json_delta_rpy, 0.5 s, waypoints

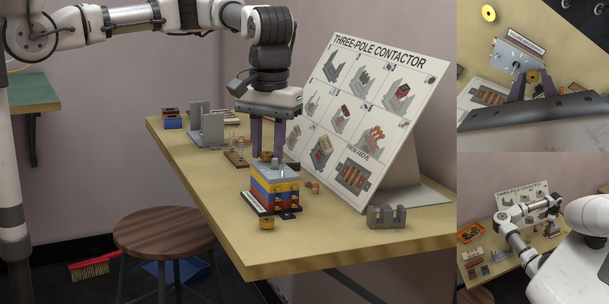R 493 -441 83, 0 0 -100, -37 93 0, 31. Base. Camera -184 -1173 424, 59 74 -32, 78 -63 0

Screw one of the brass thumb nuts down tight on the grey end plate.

{"arm": {"position": {"x": 0.1, "y": 0.0, "z": -0.2}, "rotation": {"roll": 0.1, "pitch": 0.0, "yaw": 64.9}}}
